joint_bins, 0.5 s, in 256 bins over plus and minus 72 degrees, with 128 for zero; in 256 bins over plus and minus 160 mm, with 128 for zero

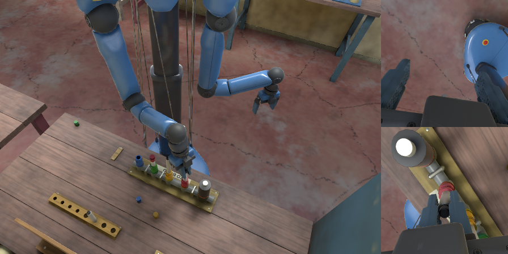R joints -36 14 100 0 -98 0, 474 69 171, 21 15 -97, 59 -81 0, 17. L joints 85 -9 122 0 -113 -70, 105 500 142, 0 0 -100, 26 -97 0, 94. Torso joints 835. Base. Camera 981 23 1135, -61 7 -79, 7 100 3

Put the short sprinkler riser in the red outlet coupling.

128 129 121 128 132 128 0 127 128 128 128 128 129 255 128 128 128 128
